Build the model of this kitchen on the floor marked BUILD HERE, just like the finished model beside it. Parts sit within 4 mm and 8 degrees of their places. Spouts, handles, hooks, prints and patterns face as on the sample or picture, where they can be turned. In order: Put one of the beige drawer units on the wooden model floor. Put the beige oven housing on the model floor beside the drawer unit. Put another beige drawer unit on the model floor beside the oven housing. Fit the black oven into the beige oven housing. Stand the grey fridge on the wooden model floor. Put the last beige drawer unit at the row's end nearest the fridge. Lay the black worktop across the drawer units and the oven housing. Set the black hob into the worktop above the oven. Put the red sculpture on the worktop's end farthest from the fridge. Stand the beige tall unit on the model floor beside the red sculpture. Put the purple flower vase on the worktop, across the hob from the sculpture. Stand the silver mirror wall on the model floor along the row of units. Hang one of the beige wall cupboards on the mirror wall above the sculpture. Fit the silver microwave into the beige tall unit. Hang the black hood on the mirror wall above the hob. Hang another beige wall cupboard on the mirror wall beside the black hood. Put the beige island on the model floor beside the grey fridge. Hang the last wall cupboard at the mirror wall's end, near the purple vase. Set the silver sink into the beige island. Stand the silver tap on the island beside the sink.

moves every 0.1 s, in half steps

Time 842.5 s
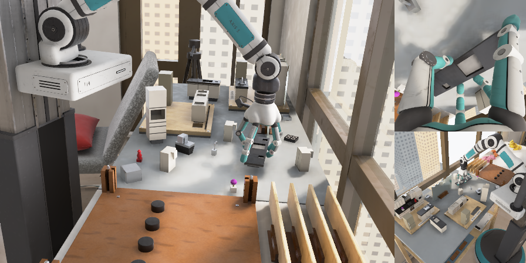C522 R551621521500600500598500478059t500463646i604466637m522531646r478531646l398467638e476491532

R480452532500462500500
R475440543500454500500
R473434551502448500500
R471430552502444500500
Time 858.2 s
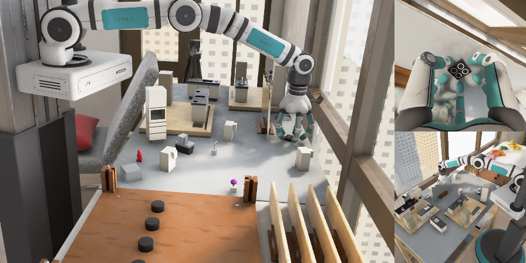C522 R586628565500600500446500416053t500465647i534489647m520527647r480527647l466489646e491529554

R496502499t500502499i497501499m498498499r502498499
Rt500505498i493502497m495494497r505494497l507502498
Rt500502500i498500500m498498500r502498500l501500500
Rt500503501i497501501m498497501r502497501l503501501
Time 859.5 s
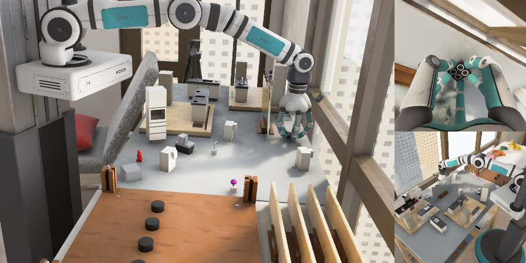C522 R586625565500600500446500416036t500473647i526492646m515521646r485521646l474491646e490527554

R499482498
hold
hold
R496498499
R496496499
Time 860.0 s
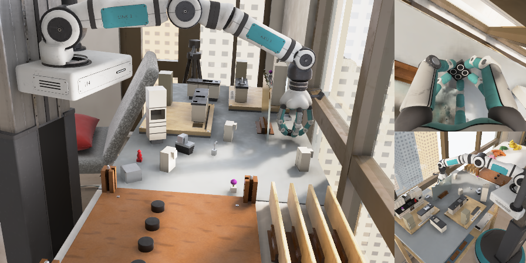C522 R586623565500600500446500416036t500473647i526492646m515521646r485521646l474492646e490526554

R496486499
R496472499
R496446499i493501497m498494497r503494497
R496424499
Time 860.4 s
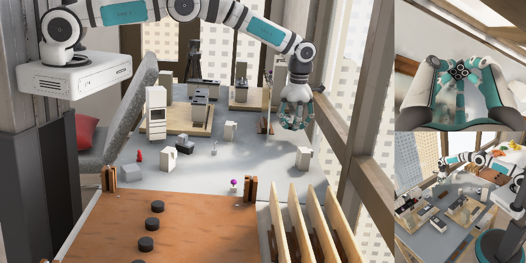C522 R586615565500600500446501416036t500473647i526491646m515521646r485521646l474492646e489522554

R498404500
R494394501
R489390503500494500500
R480390507500486500500
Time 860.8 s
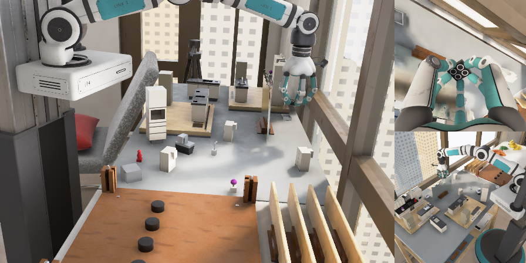C522 R585593565501600500449501414036t500473647i526491646m515520646r485520646l474492646e486510553

R464398514500474500500
R447410522500464500500
R433430531500454500500
R423448537500446498500
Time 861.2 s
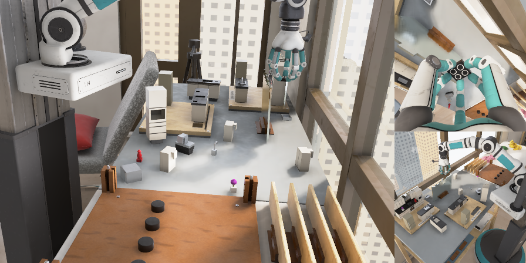C522 R573576571501600500477501403036t500473647i526491646m515520646r485520646l474492646e476491555

R421464536502442499500
R421472536502442499500
R423480537500442498500
R423482537500442498500t500506497m498495499r502494498
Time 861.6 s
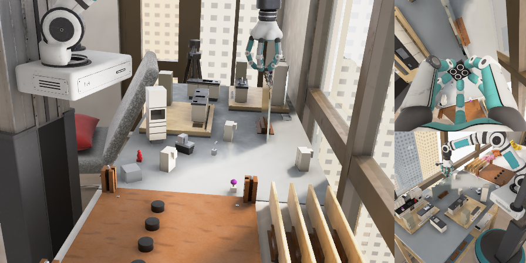C522 R557571580503600502521501402036t500473647i526491646m515520646r485520646l474492646e462476557

R421490536500444500500
R421498536500444498500
R423508537500442498500
R421518536499442498500
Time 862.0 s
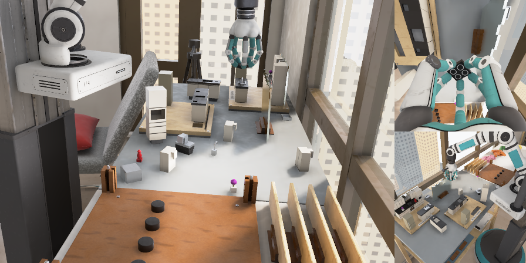C522 R540572588504600503560500420036t500473646i526491646m515520646r485521646l474492646e450467558

R421530536499444498500
R421538536500444498500
R423546537501442496500
R423554537499442496500
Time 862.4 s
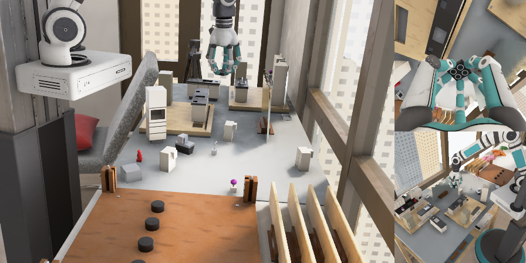C522 R524581597505600504588497453036t500473646i526491646m515520646r485521646l474492646e443463560

R421556536499444498500
R425554535499446498500m498494497r502493497
R437552530501454496500
R452548521500466498500
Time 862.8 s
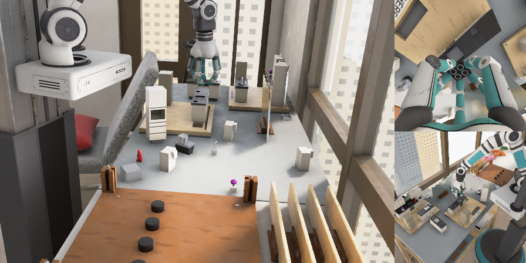C522 R509593604506600505599495488036t500473646i526491646m515520646r485520646l474491646e440462564

R473540510500482500500
R491528504
R496514499
hold
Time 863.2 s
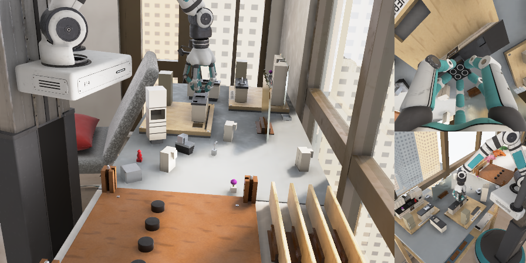C522 R507599605505600505600495493036t500473646i526491646m515520646r485520646l474491646e441464566

R499498498
hold
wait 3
Ri494502498m499494498r502494498
hold
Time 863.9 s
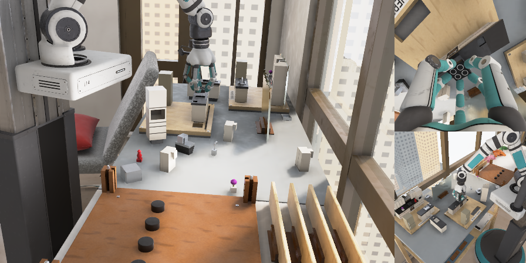C522 R507599605505600505600495493036t500473646i526491646m515520646r485520646l474491646e442464566

hold
R499510498
R499520498
R499520498500500498500
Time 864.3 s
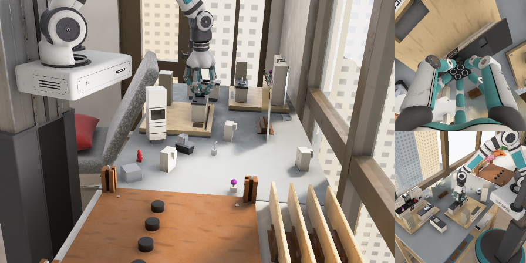C522 R508602605505600505600495493036t500473646i526491646m515520646r485520646l474491646e443465567

R499512498
R497508497
R497506497
hold
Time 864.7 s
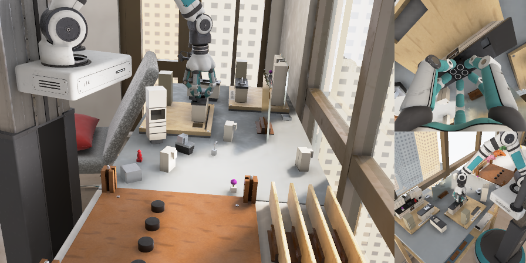C522 R507604605506600505600494493036t500473646i526491646m515520646r485520646l474491646e444466567

R495500497
R495500497500500502500
R495500497497500503500
R499502498494500507500
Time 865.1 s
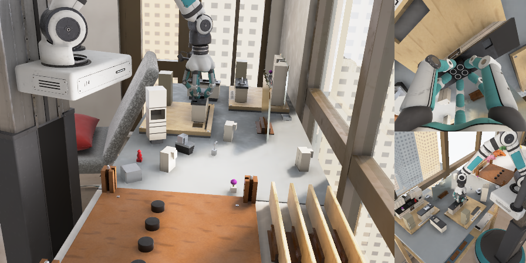C522 R507604604504600504600496493036t500473646i526491646m515520646r485520646l474491646e444466568

R498502500494500509500m499495498l507501497
R500502500494500507500
R500500500495500505500
R498500500497500503500
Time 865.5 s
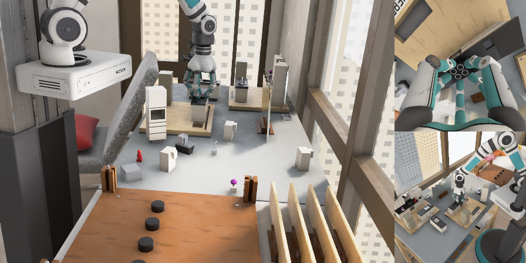C522 R507605605499600500600501493036t500473646i526491646m515520646r485520646l474491646e447468569

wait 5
R499500498
hold
hold
Rt500505498i495501498m500496499r501496498l504501498
Rt500502499i498500499m500499499r500499499l502501499
Rt500499500i501500500m500501500r500501500l499500500
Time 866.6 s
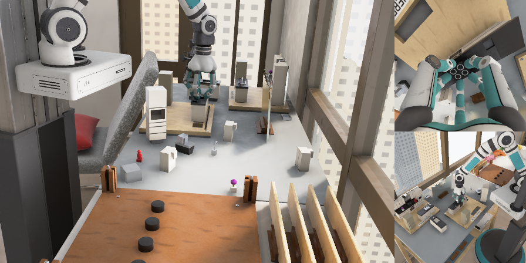C522 R507605604499600500600501493036t500472646i526491646m515520646r485520646l474491646e447468570

hold
Rt500499500i501500500m501501500r499501500
Rt500499500i501499500l499499500
Rt500497500i504499500m503503500r497503500l497499500
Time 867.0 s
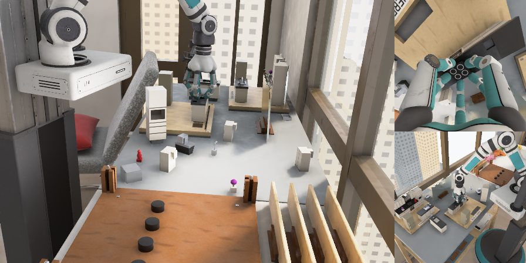C522 R507605604499600500600501493039t500470647i527491646m516522646r485521646l473491646e447468570

R498498500t500494500i507498500m506507500r494508500l494498500
Rt500495500i508497501m507509501r493509501
Rm505507501
Ri503499501m502503501r498502501
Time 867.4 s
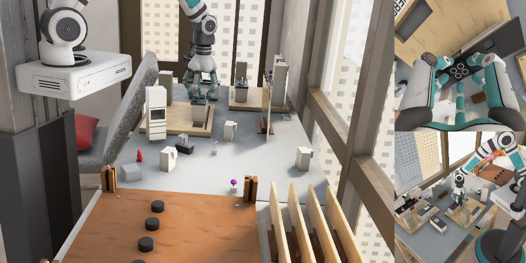C522 R507605605499600500600501493055t500465647i533489646m521529646r479529646l467489646e447468570

hold
Ri501500500m499499500r501499500
R499496498
R499494498
R498492500
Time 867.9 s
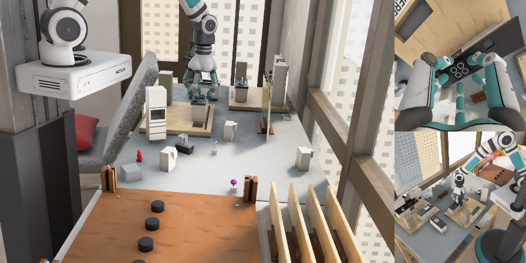C522 R507605604499600500600501493055t500465647i534489647m521529647r479529647l467489646e447468569

Ri499500500
R496496499
hold
hold
R499498498
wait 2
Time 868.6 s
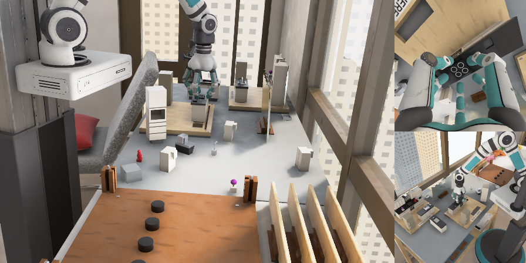C522 R507604604499600500600501493055t500465647i534489646m521529647r479529647l467489646e447468569

R499488498
R499476494500498500500
R505470470500492500500
R514470444500486500500
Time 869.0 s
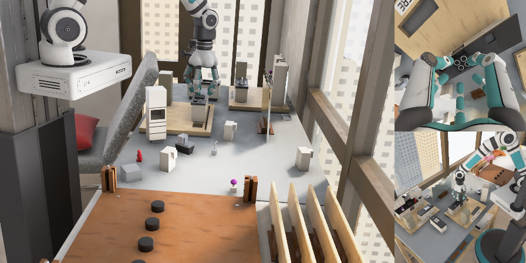C522 R508599600499600499600501497055t500465647i534489646m521529647r479529647l467489646e445466567

R518478418500480500500
R520488404500476500500
R515498397500474500500
R509504395500472500500
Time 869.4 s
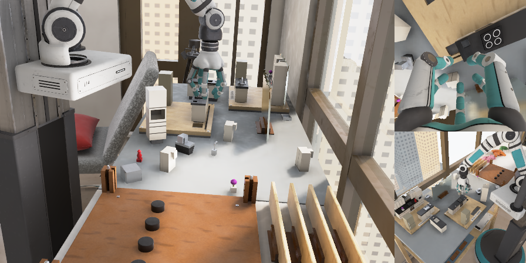C522 R512598579498600500599502515055t500465647i534489646m521529647r479529647l467489646e444463558

R501508395500470498500
R495510396500470498500
R487512396498472500500
R480512396498472500500
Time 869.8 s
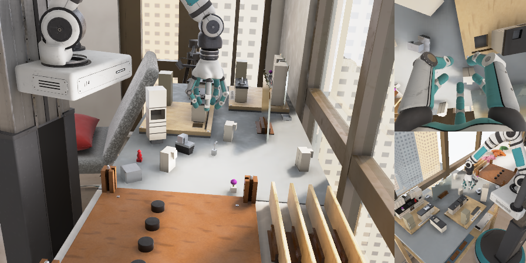C522 R511601557499600500593501537055t500465647i534489646m521529647r479529647l467489646e444462550

R473512399500470500500
R465512401500470498500
R458512405499470498500
R451512408498470500500
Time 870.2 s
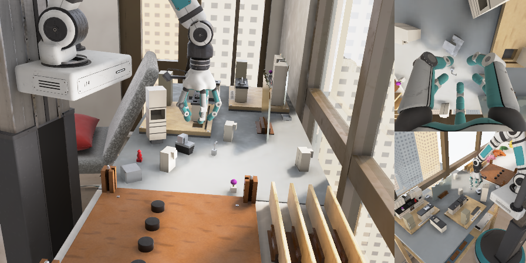C522 R503604536500600501582500557055t500465647i534489646m521529647r479529647l467489646e441461542

R444512410498472500500
R439512413498472500500
R434510418498472500500
R432510424500474500500
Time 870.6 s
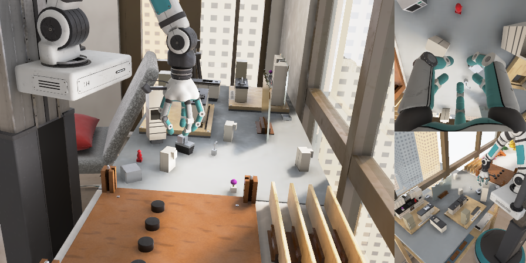C522 R490606517500600500569500573055t500465647i534489646m521529647r479529647l467489646e437459535

R434510434500476500500
R441508446498480500500
R458504463498486500500
R475502477
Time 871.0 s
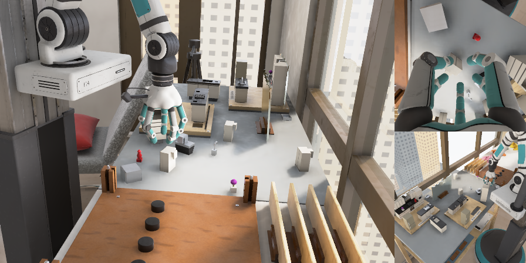C522 R479608507501600501559499581055t500465647i534489646m521529647r479529647l467489646e432458530

R488502491498498501500
hold
R498498500
R498498500
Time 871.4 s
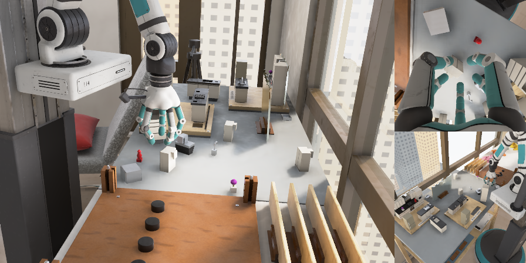C522 R478608506500600500559500581055t500465647i534489646m521529647r479529647l467489646e432458530

B499500500
B490501500
B476503499
B463505498
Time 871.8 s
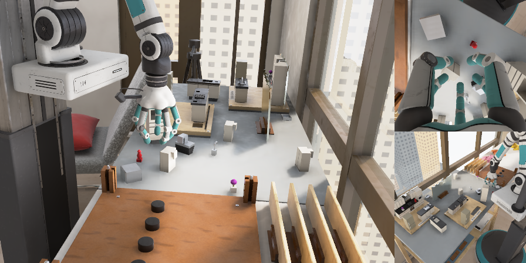C522 R473609509500600500559500581055t500465647i534489646m521529647r479529647l467489646e428458532

B459506498
B466505499
B482502500
hold
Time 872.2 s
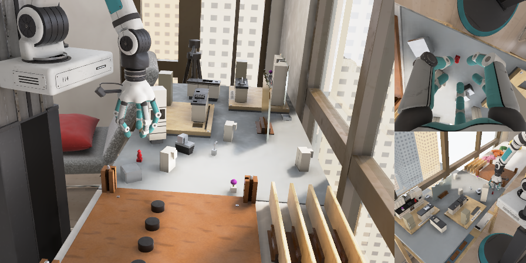C522 R460608516500600499559500581055t500465647i534489646m521529647r479529647l467489646e415458539

hold
hold
hold
hold
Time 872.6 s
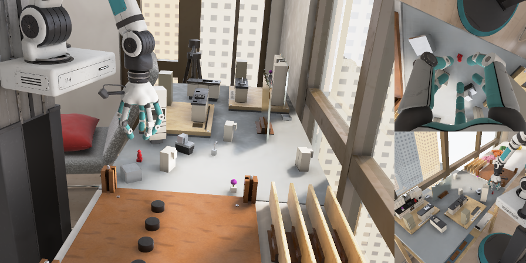C522 R462608514500600500559500581055t500465647i534489646m521529647r479529647l467489646e416458538

hold
hold
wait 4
Rt500497501i504499502m501502501r499502501l496499502
Rt500484504i518495504m509512504r491512504l480494505
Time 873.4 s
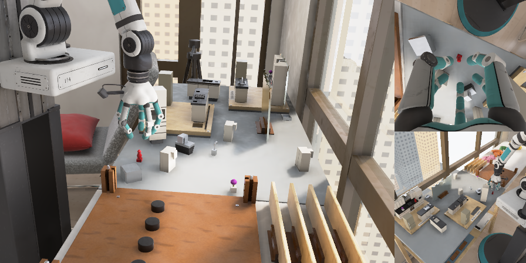C522 R462608515500600500559500581055t500465647i534489647m521529647r479529647l466489646e416458538

Rt500466505i545486502m518526504r481526504l455486502
Rt500456501i563480490m527537500r472538500l437480490
Rt500462497i556482484m522531497r478531497l445482484
Rt500476495m516522495r484522495
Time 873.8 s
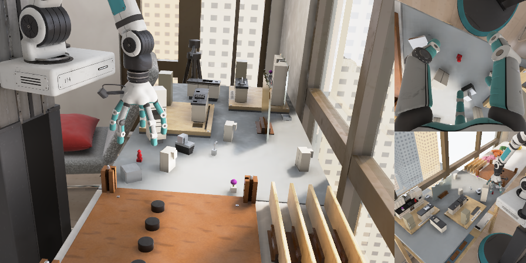C522 R462608515500600500559500581139t500422650i591471644m545562650r454563650l409470644e416458538

Rt500487496i516495490l484495490
Ri511496492l488496491
Ri508497493
Rt500501500i506498495m501501500
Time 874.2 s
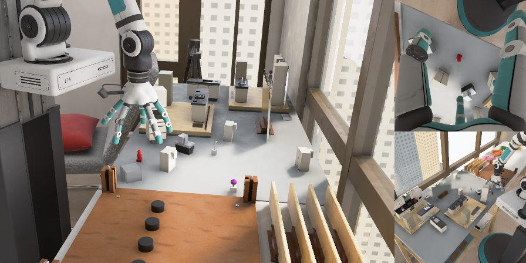C522 R462608515500600500559500581158t500409646i610464632m552572647r447573647l390464631e416458538

R499502498500498500500t500508500i503499497m498497500r502497500
R499508496500494500500t500511500m496494500r504494500
R499514494500494500500t500512500m494491500r506492500
R499514494500494500500t500510500m494491500r506492500
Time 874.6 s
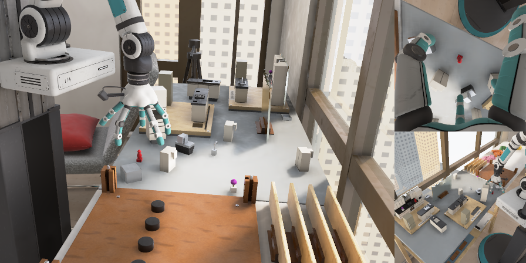C522 R462610514500600500556501583148t500419647i612463629m548566647r451567647l388463630e418459537

R499514496t500507500m493491500r506492499
R497514497500498498500t500505500m493491500r506492500
R496514499t500504500m493491500r506492500
R498512500t500505500m493491500r506491500
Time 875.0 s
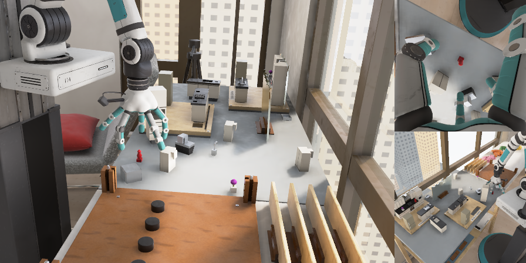C522 R462614513500600500555500584125t500428647i613463629m540556647r458557647l388463630e421460535

R498510500t500506500m493491500r506491500
R498508500t500508500m493491500r506491500
R498506500t500508500m493490500r507491500
Rt500508500m493490500r507491500
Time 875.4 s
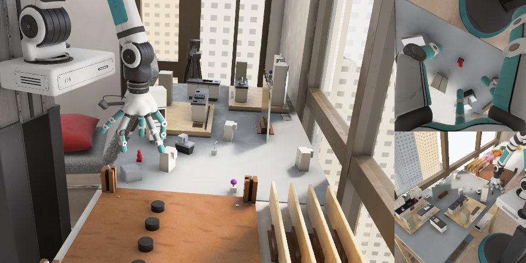C522 R462616513500600500555500584103t500436647i613463629m533545647r465547647l388463630e422462534

Rt500508500m493490500r507491500
Rt500508500m493490500r507491500
Rt500508500m493490500r507490500
Rt500509500m493490500r507490500
